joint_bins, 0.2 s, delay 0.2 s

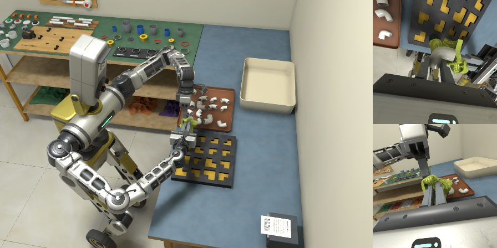R joints 71 11 -80 83 -28 36 -81, 395 203 208, -26 97 -2, 97 26 0, 6. L joints 103 74 -82 120 -68 91 72, 359 250 203, 7 -28 -96, 36 -89 29, 26. Torso joints 358. Base. Camera 855 -704 1292, -31 61 -73, 90 44 -2

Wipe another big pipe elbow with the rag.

117 125 134 122 130 133 117 10 118 132 134 121 129 123 43 0 128 128 128 128
